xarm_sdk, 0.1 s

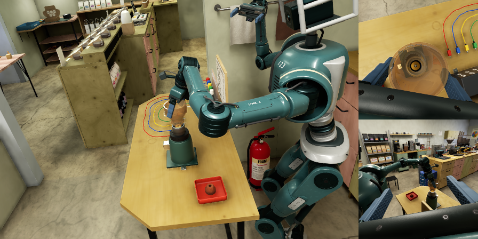R 306 -244 521, 19 98 -7, 96 -18 21, 110. L 517 181 259, 38 -4 -92, -10 -100 0, 93. Base. Camera 87 1086 798, 36 -78 -51, -93 -35 -12
right.set_servo_cartesian([306.0, -243.9, 520.5, 108.6, -77.3, 150.7])
right.set_gripper_position(850)
left.set_servo_cartesian([516.7, 181.0, 259.4, -179.8, -22.7, -5.7])
left.set_gripper_position(719)
base.move(0.0, 0.0, 0.0)

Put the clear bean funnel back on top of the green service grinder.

right.set_servo_cartesian([305.8, -243.9, 520.6, 108.5, -77.3, 150.7])
left.set_servo_cartesian([516.8, 181.0, 254.8, -179.8, -22.8, -5.7])
left.set_gripper_position(686)
base.move(-0.2, -0.1, 0.0)
